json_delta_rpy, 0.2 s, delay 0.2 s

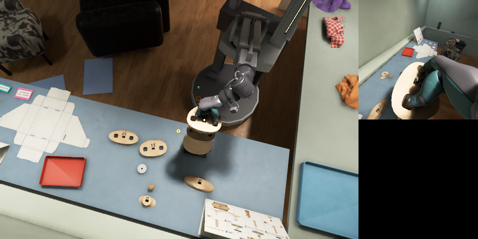R 696 60 1202, 46 13 -88, 29 -96 1, 38, tips 17 5 123, 16 85 123, 7 32 70, -8 29 65, -17 31 56. Base. Camera 1051 150 2178, -29 -18 -94, -52 86 0

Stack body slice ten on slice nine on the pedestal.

{"arm": {"position": {"x": 1.0, "y": 0.3, "z": -41.9}, "grip": 0.25}}
